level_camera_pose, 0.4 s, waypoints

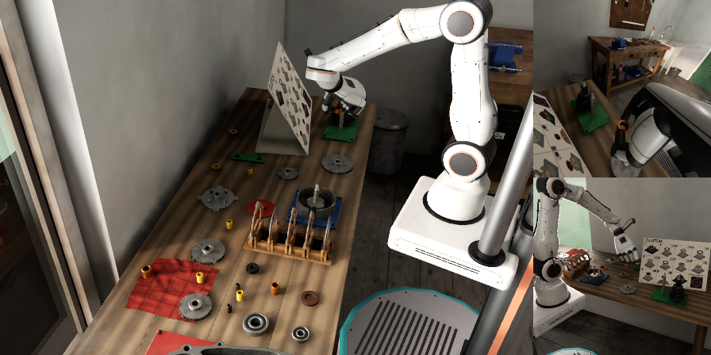R 249 822 1498, -13 92 37, 94 -1 34, 10, tips 25 44 154, 25 86 157, 9 64 89, -14 60 80, -31 60 72. Base. Camera 1008, 1 59 81, 100 -1 0
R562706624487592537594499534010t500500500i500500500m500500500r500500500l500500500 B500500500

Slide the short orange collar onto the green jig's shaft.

R569706647491591539596498526000t502517493i503482490l501500500
